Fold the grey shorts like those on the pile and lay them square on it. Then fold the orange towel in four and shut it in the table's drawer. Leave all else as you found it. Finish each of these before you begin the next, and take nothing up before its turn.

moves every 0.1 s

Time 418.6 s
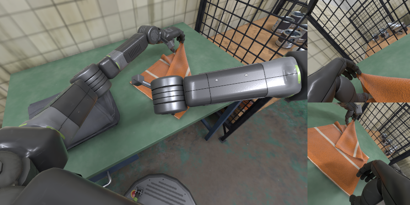C555 R517601318502600503555496583048t515515624i521579625m504579625r488578622l473581609e578537287 L527603416534588532435547440052t515487624i521419625m504421624r487422622l471423610e446576326 E520549

Lt500499500i499492497m502489499
Li499498498
Li498502500m501498501
Li498504501m501500502
Li498506501m501502502
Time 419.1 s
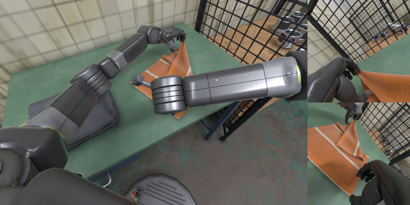C555 R517601318502600503555496583048t515515624i521579625m504579625r488578622l473581609e578537287 L527603416534588532435547440056t515485624i521413623m504415624r487421622l473419609e446576326 E520549

Li498507501m501502502
Li498507501m501502501
Li498507501m501502501
Li498507500
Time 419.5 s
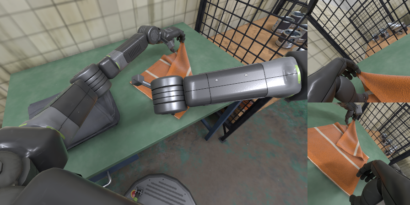C555 R517601318502600503555496583048t515515624i521579625m504579625r488578622l473581609e578537287 L527603416534588532435547440050t515485624i521419625m504421625r487421622l473419609e446576326 E520549

Lm501500501
Li499505500
Li499505500
hold
Lm501497500
Lm501496500
hold
Lm501495500
Li498504499
hold
hold
Lm501495501
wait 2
Li500487500
Li500492501
